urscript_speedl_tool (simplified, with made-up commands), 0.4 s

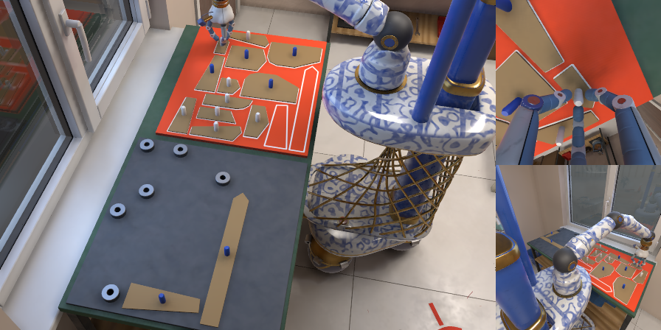R -92 1187 1541, 0 100 1, -22 -1 98, 23, tips 0 -20 146, 18 10 146, -16 9 147. Base. Camera 1233, 0 78 62, 100 0 0

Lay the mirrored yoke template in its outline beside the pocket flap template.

speedl(in_tool([0.017, -0.069, -0.063, 0.00, 0.00, 0.00]), a=5)
rq_move(202)
set_thumb([0.000, 0.000, 0.000])
set_index([-0.003, -0.001, 0.000])
set_middle([0.000, 0.000, 0.000])
set_base([0.000, 0.000, 0.000])
